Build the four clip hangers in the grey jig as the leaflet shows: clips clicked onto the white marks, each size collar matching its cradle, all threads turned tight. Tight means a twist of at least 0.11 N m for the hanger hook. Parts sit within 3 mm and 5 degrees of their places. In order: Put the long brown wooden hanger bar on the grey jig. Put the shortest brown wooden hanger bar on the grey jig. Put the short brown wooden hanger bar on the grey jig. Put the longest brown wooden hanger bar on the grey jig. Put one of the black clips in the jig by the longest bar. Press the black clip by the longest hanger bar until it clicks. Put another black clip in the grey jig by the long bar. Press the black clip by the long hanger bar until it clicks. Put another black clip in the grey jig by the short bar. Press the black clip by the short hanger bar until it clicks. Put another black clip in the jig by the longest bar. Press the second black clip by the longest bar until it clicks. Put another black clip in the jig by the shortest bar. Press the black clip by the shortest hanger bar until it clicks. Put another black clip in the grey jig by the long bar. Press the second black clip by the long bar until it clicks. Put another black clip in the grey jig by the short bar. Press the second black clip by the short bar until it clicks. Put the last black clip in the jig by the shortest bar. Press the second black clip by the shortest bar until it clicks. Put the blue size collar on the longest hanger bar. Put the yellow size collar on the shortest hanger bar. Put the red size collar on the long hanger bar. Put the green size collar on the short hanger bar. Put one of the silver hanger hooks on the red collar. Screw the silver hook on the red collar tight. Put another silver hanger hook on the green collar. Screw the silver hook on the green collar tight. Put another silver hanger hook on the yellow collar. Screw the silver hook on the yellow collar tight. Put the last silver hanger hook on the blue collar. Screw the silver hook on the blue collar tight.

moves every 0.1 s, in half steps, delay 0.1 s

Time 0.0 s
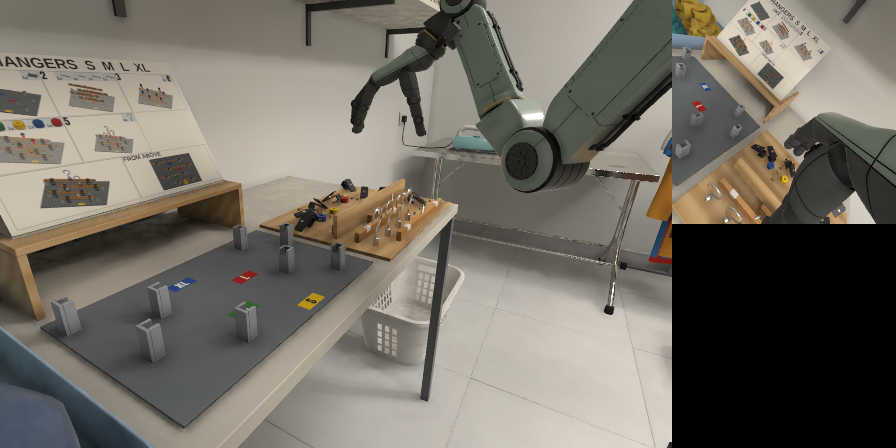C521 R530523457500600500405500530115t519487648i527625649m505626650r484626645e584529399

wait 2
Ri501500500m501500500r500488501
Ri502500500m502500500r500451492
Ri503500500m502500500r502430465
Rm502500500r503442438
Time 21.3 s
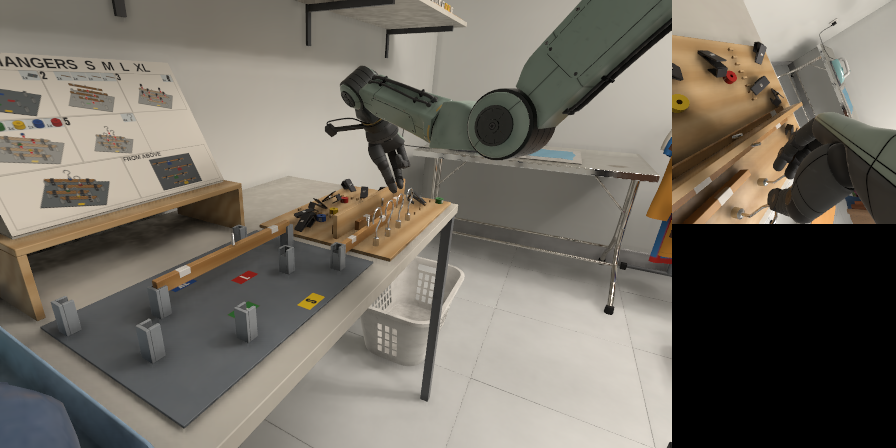C521 R539561481535592480529510595024t520535649i531577650m508578649r487548580e568515397

hold
R499494497
R492472487499498502500
R481446473499492504500
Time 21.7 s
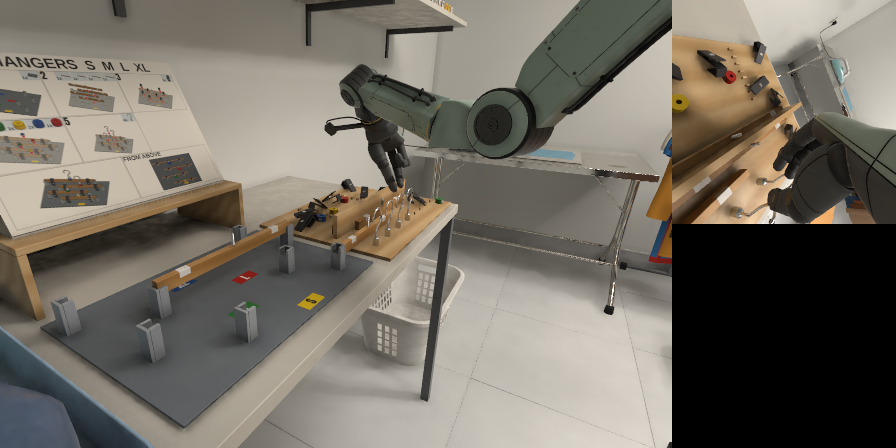C521 R539560481535591479530510595024t520535649i531577650m508578649r487548580e568515397

R474444456497478510500
R467454445493466517500
R466468441491456520500
R466482441492446525500
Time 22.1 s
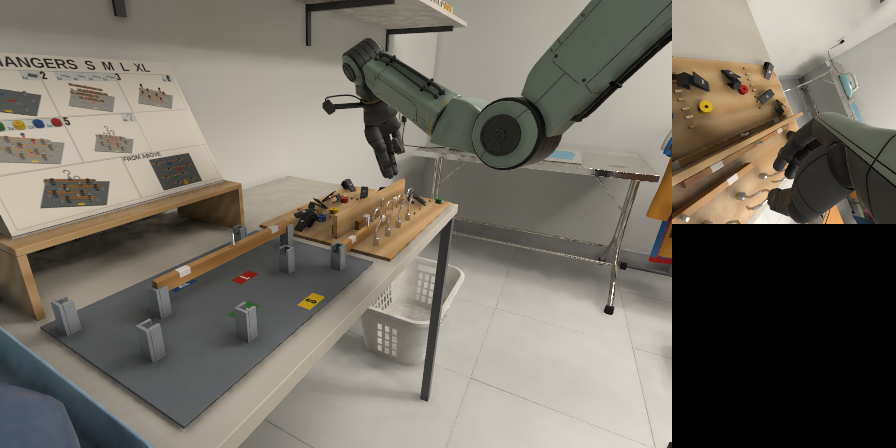C521 R534549473531594483514514598024t520535649i531577650m508578649r487548580e569519391

R466494441492440525500
R466498441494438525500
R466500441496438526500
R466502441498436525500
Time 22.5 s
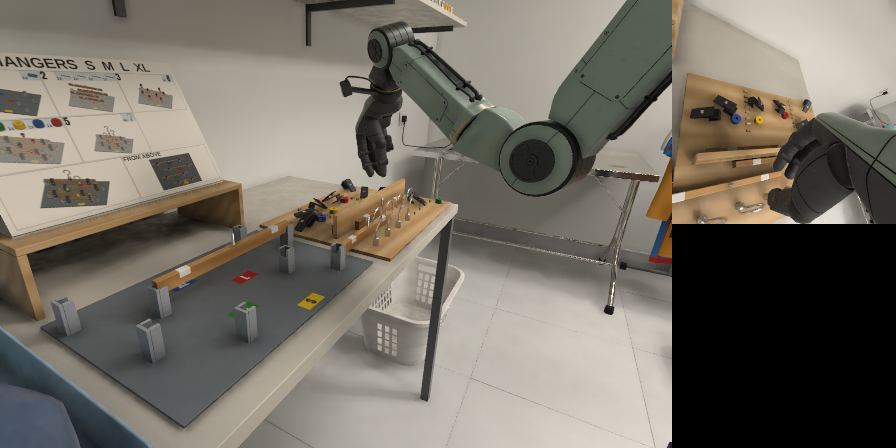C521 R525547460520598490468516593024t520535649i531577650m508578649r487548580e578526382

R464506440500436521500
R463512438502436521500
R463534440502444520500
R466570443502462513500
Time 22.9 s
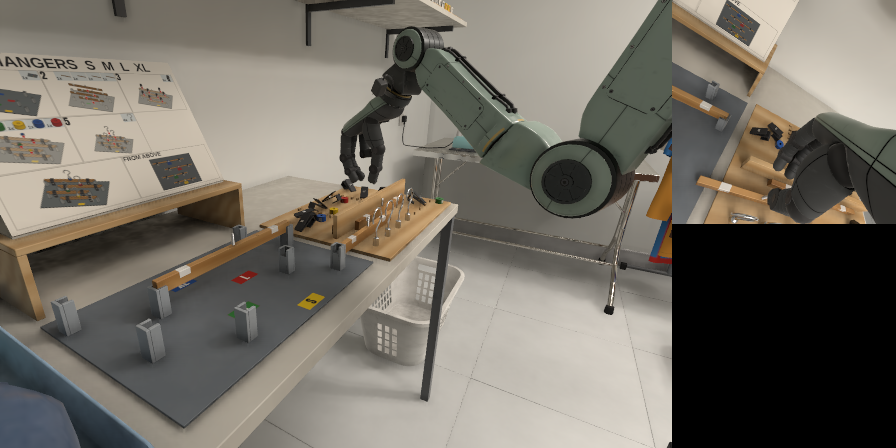C521 R517548447507600497426507567024t520535649i531577650m508578649r487548580e586530374

R472590455502480507500
R483584474501492504500
R492560487
R497528495
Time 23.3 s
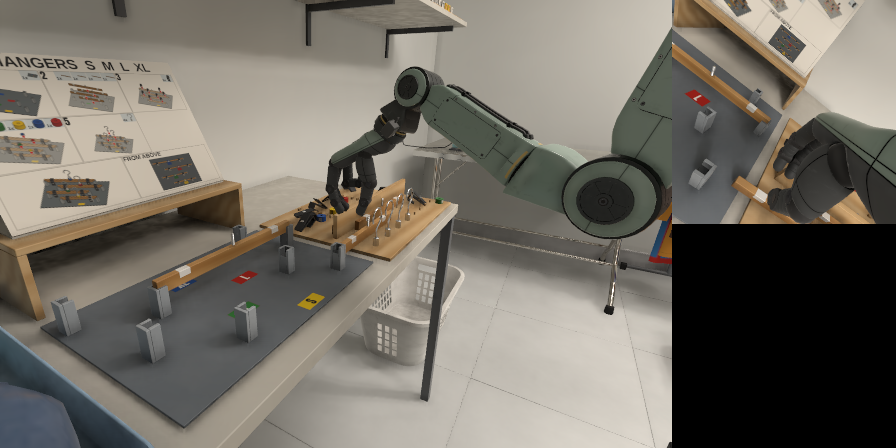C521 R511564438501600500414501551024t520535649i531577650m508578649r487548580e592533365

R501508498
hold
hold
R501522498
